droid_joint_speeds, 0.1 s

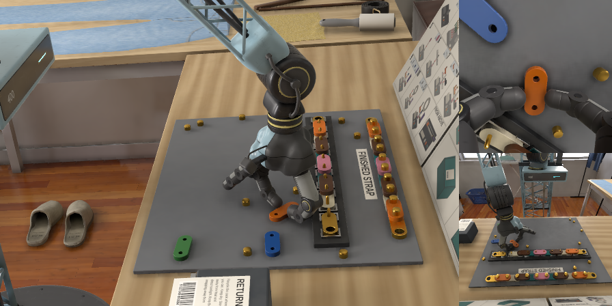R joints 42 55 36 104 -45 40 -114, 677 -149 776, -5 5 -100, -69 72 7, 21, tips 0 -23 158, 30 124 157, 0 20 160, -30 124 157. Torso joints 495. Camera 714 -1305 1512, -10 88 -47, 99 6 -9

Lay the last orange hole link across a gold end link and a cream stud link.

[0.02, -0.04, 0.02, 0.01, 0.03, 0.03, -0.02, 0.97, 0.000, 0.013, -0.002, 0.000, -0.016, 0.016, 0.000, 0.000, 0.000, 0.000, 0.000, 0.000, 0.000]
